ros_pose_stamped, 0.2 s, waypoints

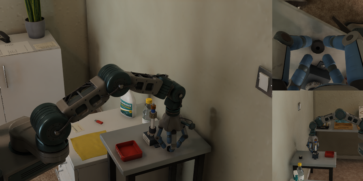R 555 -291 33, 0 0 -100, -78 63 0, 37, tips 0 -28 158, 28 0 157, 0 28 157, -29 0 157. Base. Camera -509 -1151 1028, 62 63 -47, 71 -70 1
pose: {position: {x: 0.5554, y: -0.2909, z: 0.0333}, orientation: {x: -0.429, y: 0.903, z: 0.001, w: 0.001}}
gripper: {position: 0.0370}
thumb: {thumb_x: 0.0000, thumb_y: -0.0282, thumb_z: 0.1577}
index: {index_x: 0.0282, index_y: 0.0000, index_z: 0.1574}
middle: {middle_x: 0.0000, middle_y: 0.0278, middle_z: 0.1572}
ring: {ring_x: -0.0286, ring_y: 0.0000, ring_z: 0.1575}
base: {forward: 0.0000, left: 0.0000, turn_left: 0.000}

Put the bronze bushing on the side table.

pose: {position: {x: 0.5554, y: -0.2909, z: 0.0742}, orientation: {x: -0.421, y: 0.907, z: 0.001, w: 0.001}}
gripper: {position: 0.0382}
thumb: {thumb_x: 0.0000, thumb_y: -0.0291, thumb_z: 0.1578}
index: {index_x: 0.0279, index_y: 0.0000, index_z: 0.1576}
middle: {middle_x: 0.0000, middle_y: 0.0288, middle_z: 0.1575}
ring: {ring_x: -0.0290, ring_y: 0.0000, ring_z: 0.1579}
base: {forward: 0.0001, left: 0.0000, turn_left: 0.000}
